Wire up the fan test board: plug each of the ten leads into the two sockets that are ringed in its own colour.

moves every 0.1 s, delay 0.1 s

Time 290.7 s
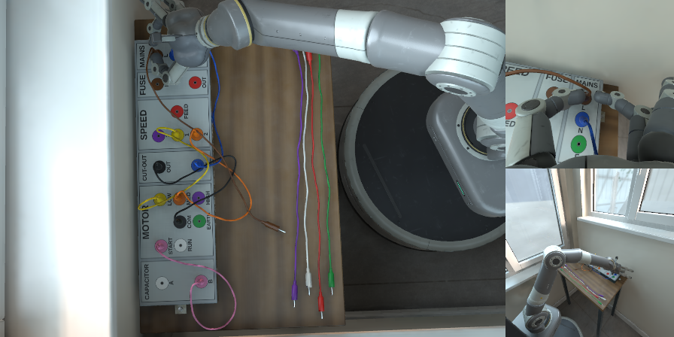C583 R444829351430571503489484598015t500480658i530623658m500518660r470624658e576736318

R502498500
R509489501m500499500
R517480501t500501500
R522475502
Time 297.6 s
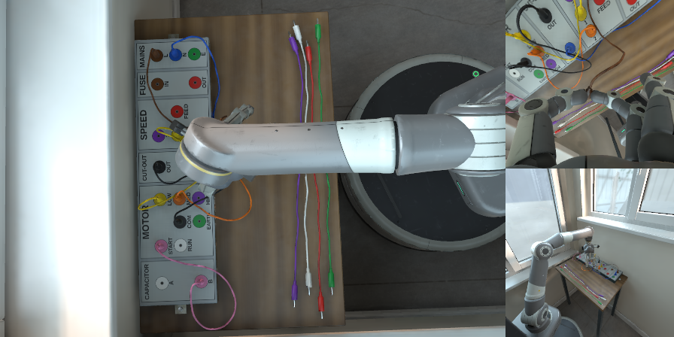C583 R486807297504599511562489578004t500484658i530597675m500512661r470596675e583735290

R499501554517506510500t500515490m500477485
R497502554520506512500
R486502550521506516500t500516490m500476484
R472501542522504519500t500516489m500475483e503500493
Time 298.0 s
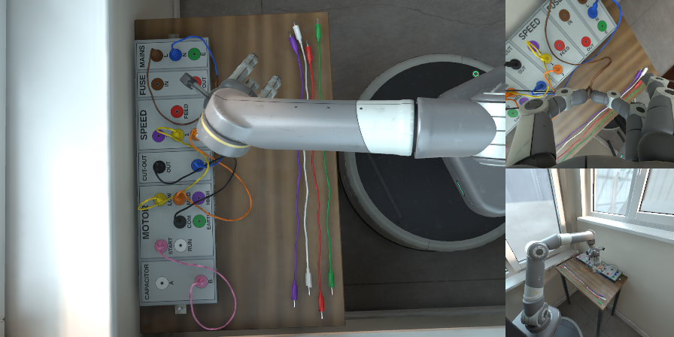C583 R485806318492594532570482569004t500484658i530599674m500512661r470600674e588732291

R458501527521503520500
R449501513520502521500t500517488i500499501m500474482r500499501
R444501505519501521500
R446501503516500519500t500518488i500498501m500473481r500497501
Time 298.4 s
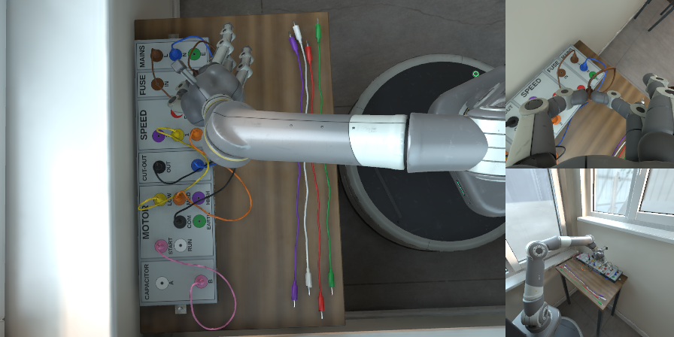C583 R464806333467572561579486559004t500485658i530599674m500512661r470600674e582739280

R456508503512499515500t500518487i500497501m500472480
R468515502508499510500t500519487i500497501m500470478r500498501
R483517501504499506500i500498501r500498501
R494516500
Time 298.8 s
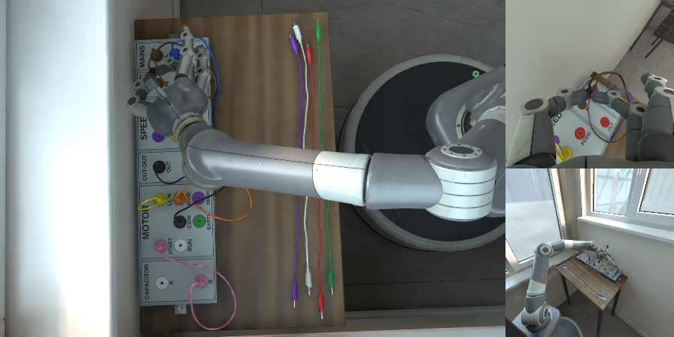C583 R448808334456555571582492557004t500485658i530596675m500512661r470597675e574747272

R500510500
R501504500t500517489i500497501m500474482r500497501
Rt500514492i500493503m500479487r500494502
Rt500510494m500484491
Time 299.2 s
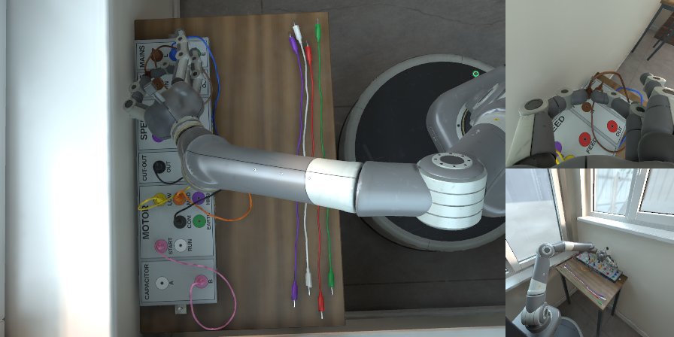C583 R446813334454553571581493558003t500485659i530595676m500512661r470595676e572750270

Ri500498501r500498501
Ri500502499r500502500
hold
R500504500499500499500
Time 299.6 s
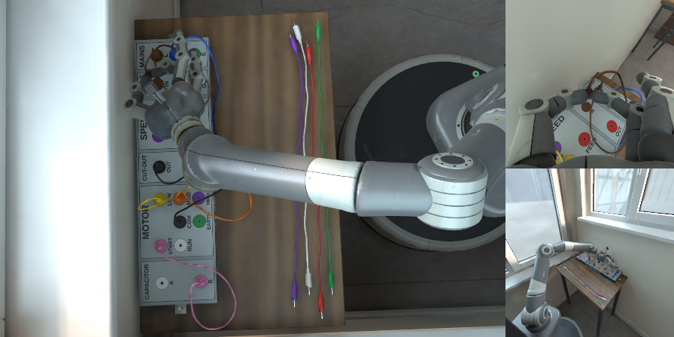C583 R446813334454553571581493558003t500485659i530591677m500512661r470592677e572750270

R500510500i500502499r500501499
R500516501498500500500
R500519500498500500500
R500518500
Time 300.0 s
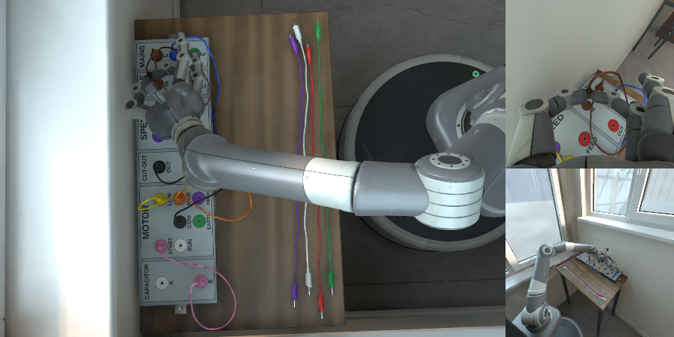C583 R446818334455555570581493558003t500485659i530593676m500512661r470593677e571751270

R500517499499500499500
R501513499
R501508500
R500504500
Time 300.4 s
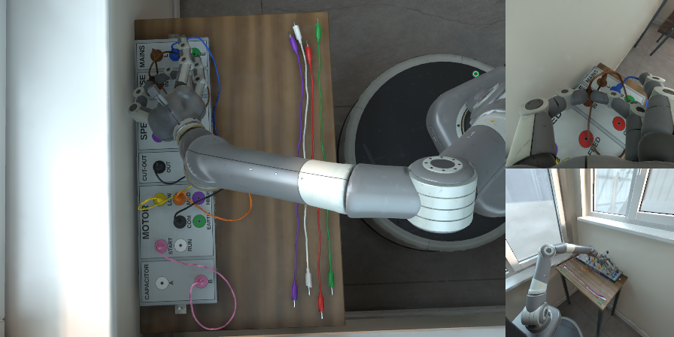C583 R446824334455556569581493558003t500485659i530594676m500512661r470594676e569753269

hold
R500500500
hold
hold
R500501500500500501500
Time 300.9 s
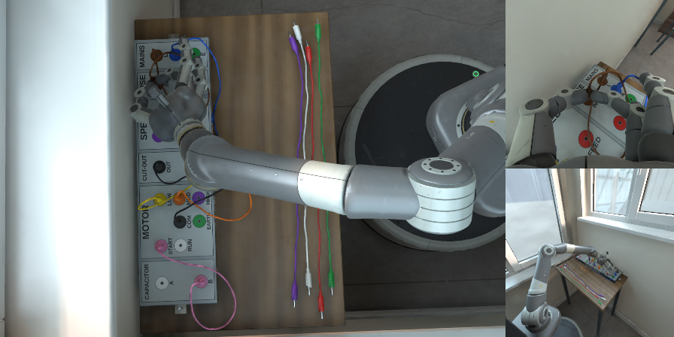C583 R447825334455556569581493558003t500485659i530594676m500512661r470594676e569753269

R500502500
R500503500
R500503500
R500503500
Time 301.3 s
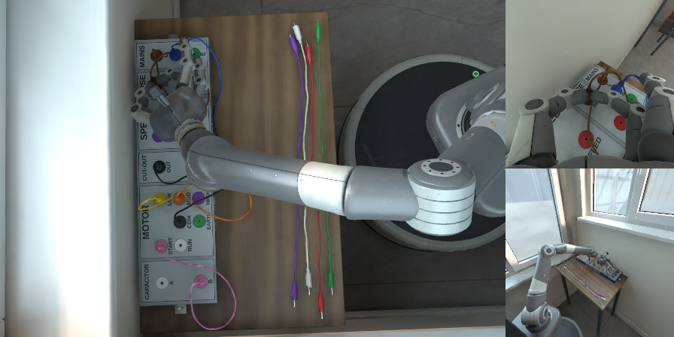C583 R447826334455556569581494558003t500485659i530594676m500512661r470594676e569753268

R500503499e499499503
R500504500
R500503501501500498500t500511493m500482489r500501500
R500504501502500496500t500513492m500480487
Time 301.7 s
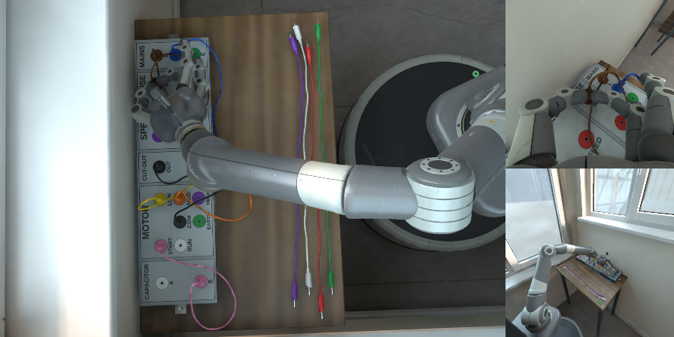C583 R447827334455556570581493558003t500485659i530594676m500512661r470594676e569753269

R501505501502500496500t500515491m500477485
R501506501t500516490m500474483
R501506501501501498500t500518488m500472480
R501504502t500520487m500470477
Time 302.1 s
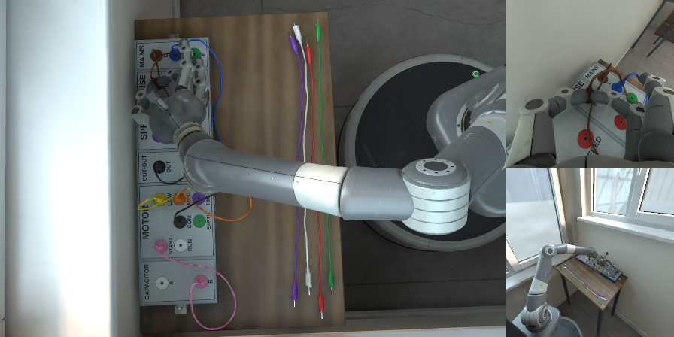C583 R447828334457556571581489558003t500485659i530595676m500512662r470595676e567754268

Rm500469477
hold
hold
R501501502t500519487m500471478r500499500
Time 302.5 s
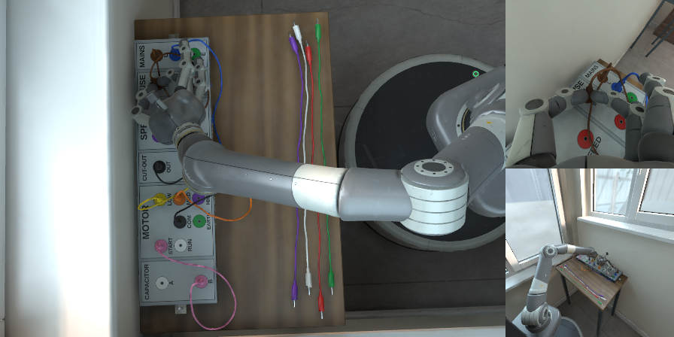C583 R447828334458556571581488557003t500485659i530595676m500512662r470595676e567755268

R501500502501500499500t500517489m500474482
R502500502t500515491m500477484
R502500502501500499500t500514492m500478486
R501501502t500513492m500479486
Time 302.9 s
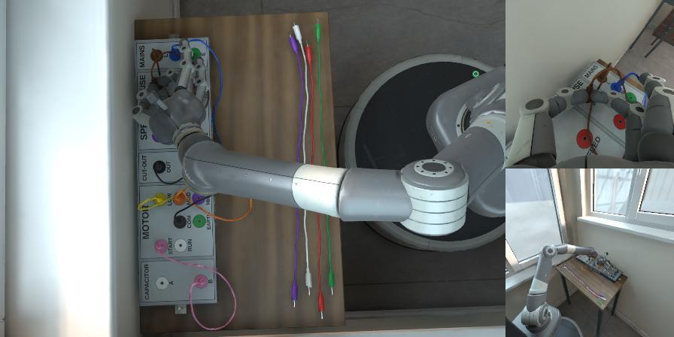C583 R447828334458556572581487557003t500485659i530594676m500512663r470594676e567755268

R501502502t500512493m500480486
R501503501500500499500t500511494m500480487
R501504501m500481487
R500505501
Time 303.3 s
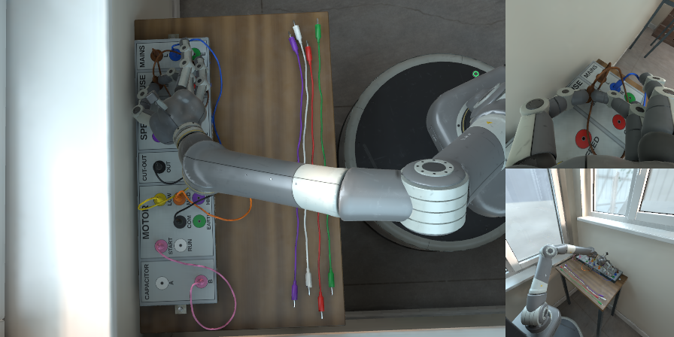C583 R447828334459556572581486557003t500486658i530594676m500513663r470594676e567755268

R500505501t500510495
hold
Rm500481488
hold
Rt500509495
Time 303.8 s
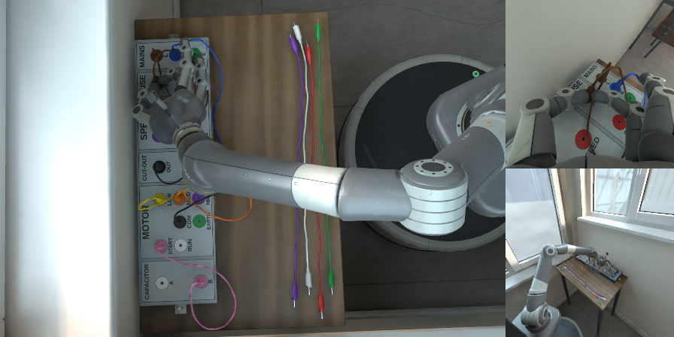C583 R447829334459556572581486557003t500486658i530594676m500513663r470594676e567755268

hold
hold
R500504500
R500503499
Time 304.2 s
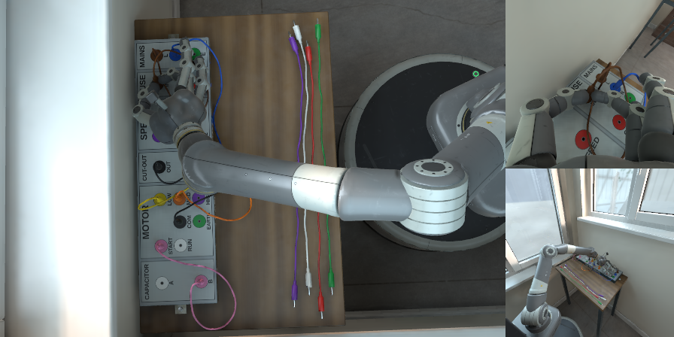C583 R447829334459556572581486557003t500486658i530594676m500513663r470594676e567755268

hold
hold
R500503500
R500503499
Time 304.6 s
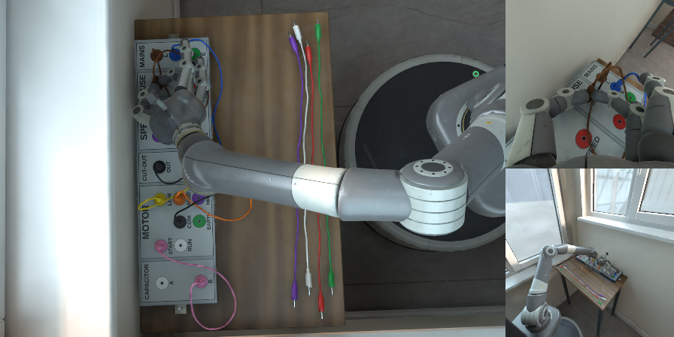C583 R447829334459556572581486557003t500487657i530594676m500513664r470594676e567755268

hold
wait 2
R500501500i500501500m500482488r500501500
Rt500505497i500508497m500487490r500508496
Rt500499499i500517491m500496494r500520489
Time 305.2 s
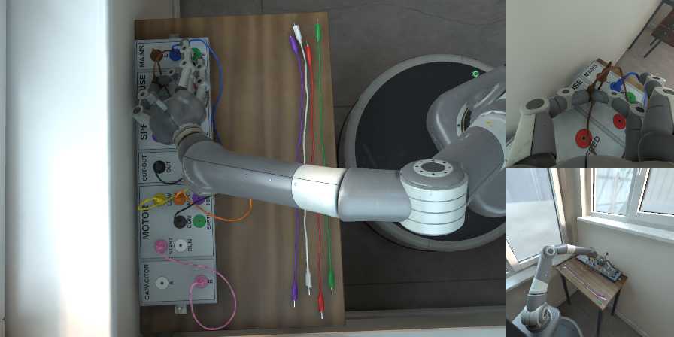C583 R447829334459556572581485557003t500487657i530595676m500513664r470594676e567755268

Rt500495500i500522487m500503496r500522486
Rt500495501i500516489m500504497r500521486
Rt500495501i500514489r500514489
Rt500498500i500509492r500508494
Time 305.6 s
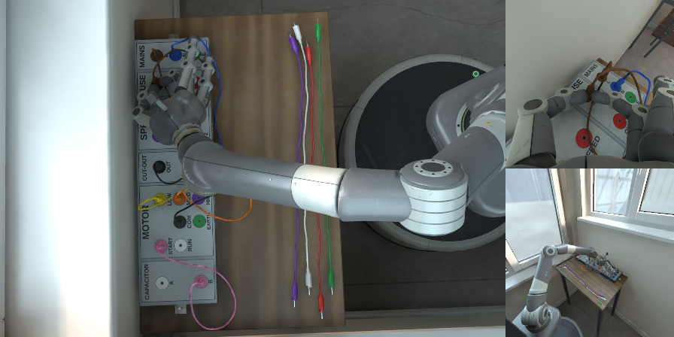C583 R447829334459556572581485557008t500483657i530616665m500514660r470616664e567755268

Rt500499500r500504497
hold
R498497503496500497500
R497494506492499493500
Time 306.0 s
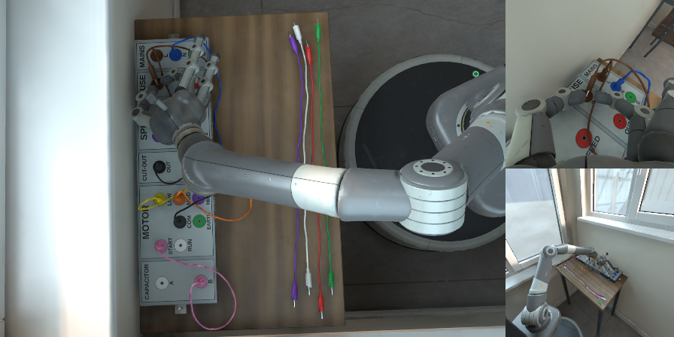C583 R447829334459556572581486557012t500481657i530624657m500517660r470625657e567755268

R497492509490499492500
R498492507491499492500
R499495504494499495500
hold
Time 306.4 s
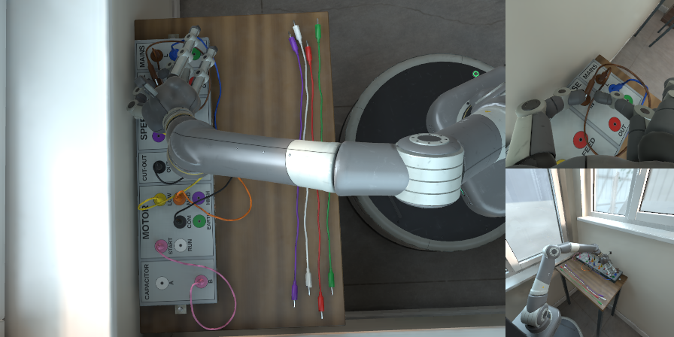C583 R446827337466569564578484560012t500481658i530624657m500517660r470625657e564751279

hold
hold
hold
R500489500t500499500m500501500
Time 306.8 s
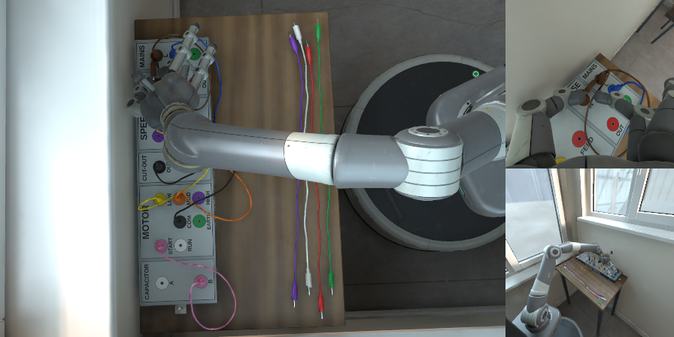C583 R446826337466571562578484561012t500481658i530624657m500517660r470625657e564751281

R500479501499499499500
R502474506495494494500
R503476512492488488500
R504479518489483485500
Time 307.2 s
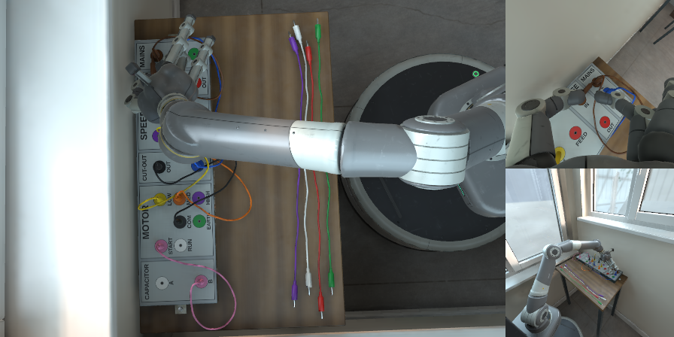C583 R447816339468578554570481569014t500480657i530624657m500518660r470625657e566746289

R505484519487480484500
R505490521487479485500
R505495521487479487500
R505497522486479488500
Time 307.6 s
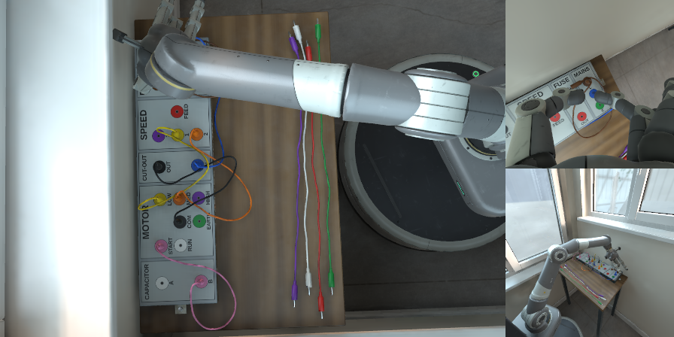C583 R449812347474592529541483589014t500480657i530624657m500518660r470625657e564744306

R506497524485478489500
R506497525486480491500
R506497523489484494500
R504504514493491497500
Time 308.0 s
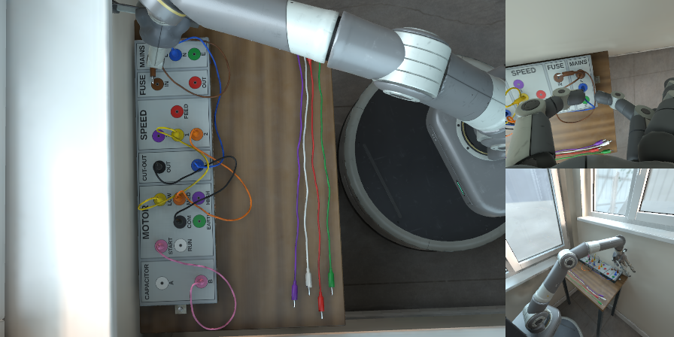C583 R452810356481598507514496599014t500480657i530624657m500518660r470625657e559748319

R502511505
R500510499
hold
hold
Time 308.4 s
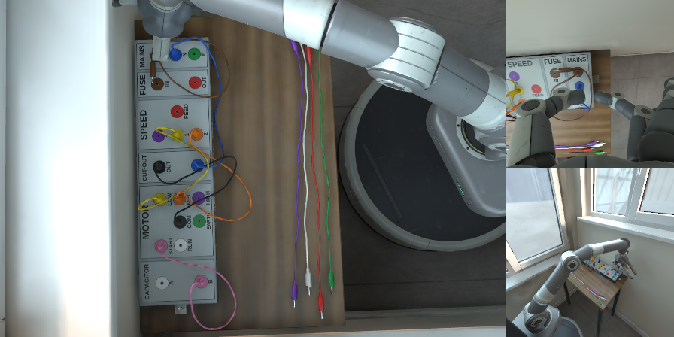C583 R452813358483598502509500600014t500480657i530624657m500518660r470625657e557751324

hold
R498507500501495503500
R495515500502491505500
R494519500502489506500
R494522499502489507500
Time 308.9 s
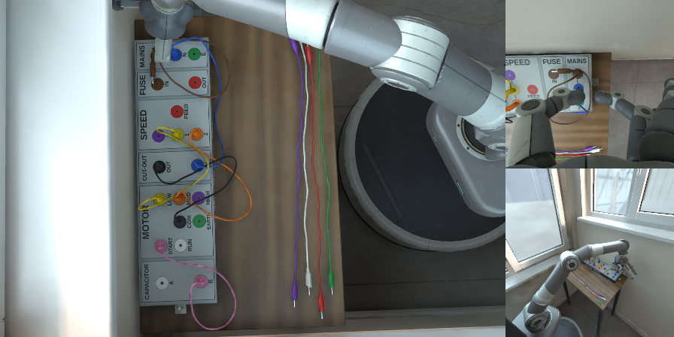C583 R451817358479598502502499600014t500480657i530624657m500518660r470625657e559749324

R496523500502493505500
R498523500
R499523500
R500522500
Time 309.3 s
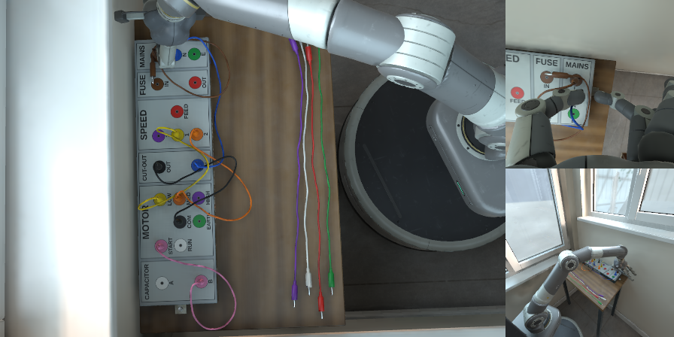C583 R449827358473596501491496600014t500480657i530624657m500518660r470625657e561748324

R500516499
R500512499
hold
hold
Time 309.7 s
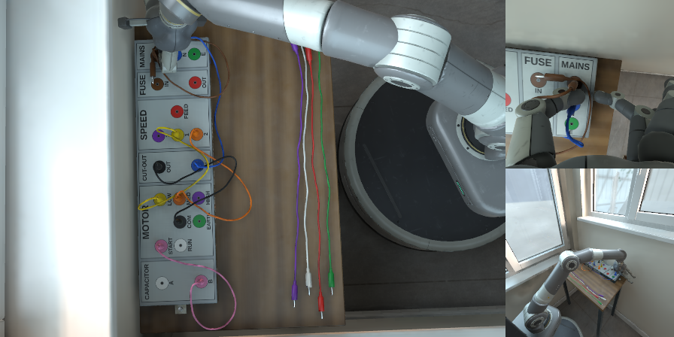C583 R449835358472596501492496600014t500480657i530624657m500518660r470625657e559749324

Rt500504500m500496500
Rm500495500
Rt500505500
Rm500495500
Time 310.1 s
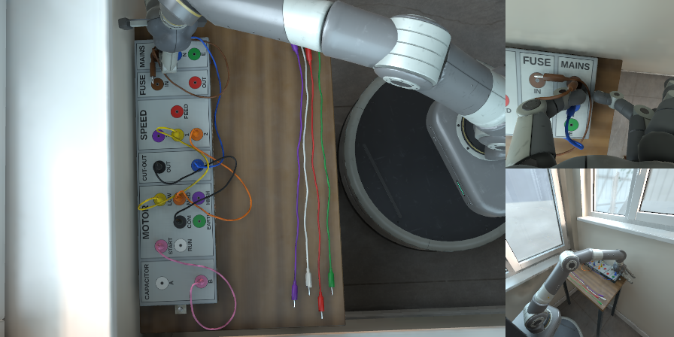C583 R449835358472596501492496600008t500483657i530624657m500514660r470625657e559749324

Rt500503500m500495500
Rt500503500m500495500
Rt500503500m500495500
Rt500504500m500495500
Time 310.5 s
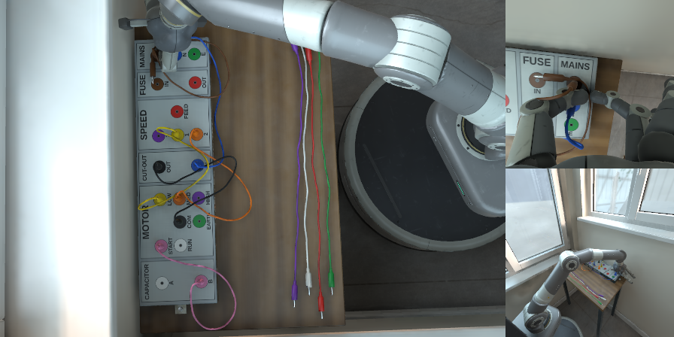C583 R449835358472596501492496600000t500486657i530624657m500509660r470625657e559749324

Rt500504500m500495500
Rt500504500m500495499
Rt500502499i500500501m500496498
Rt500505497i500496504m500491495r500497503
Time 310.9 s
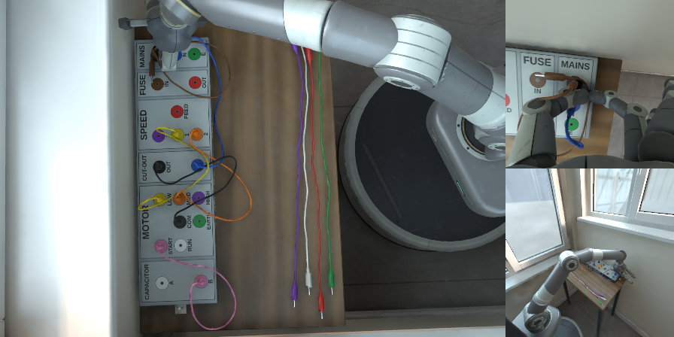C583 R449834358472596501492496600000t500488659i530625657m500508662r470625657e560749324

R500502501t500507495i500493506m500487492r500493506
Rt500508495i500493506m500486491r500491508
R500501500i500492506r500492507
R500499500i500492506r500492506
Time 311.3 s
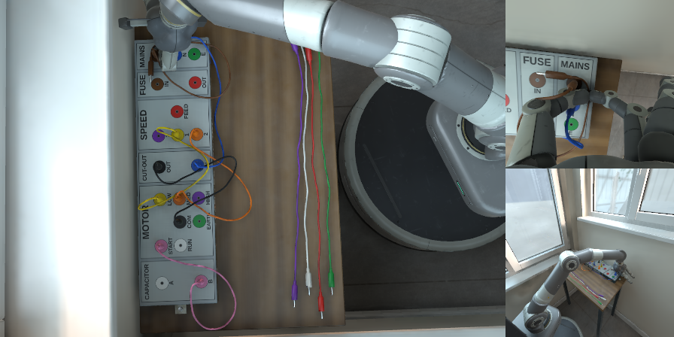C583 R449834358472596501492496600000t500488658i530618662m500507661r470618663e559749324

R500496500i500492506r500492506
R500491501i500492505r500494504
R500488502i500492505r500495504
R500486503i500492505r500497502
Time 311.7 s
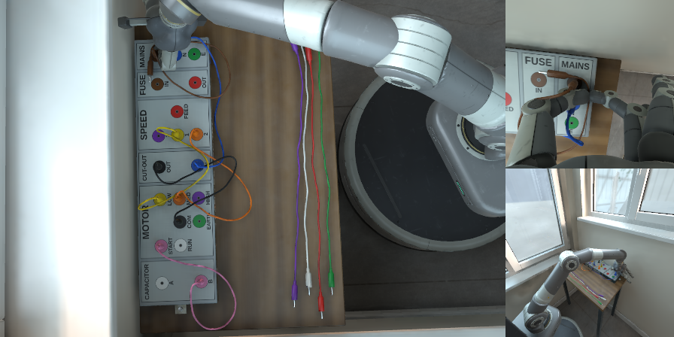C583 R449832358472596501492496600000t500488658i530609669m500507661r470609669e560748324

R500485503t500505497i500492505m500490494r500498501
R500490502t500504498i500493504m500493496r500499500
Ri500496502r500503498
Ri500499500
